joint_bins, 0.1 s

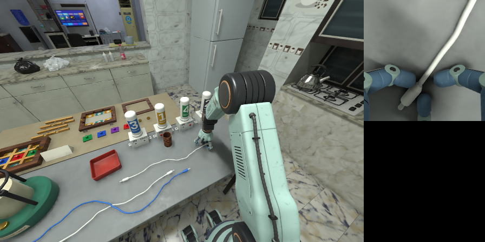R joints 20 33 106 6 33 -31, 429 -165 -1, -1 0 -100, 99 11 -1, 26, tips 0 -21 133, 19 11 132, -18 10 132. Torso joints 225. Base. Camera 50 175 678, 66 -31 -68, -42 -91 0

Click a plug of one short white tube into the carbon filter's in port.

128 129 127 128 128 128 35 128 129 128 126 127 128 130 127 128 128 128 128 128
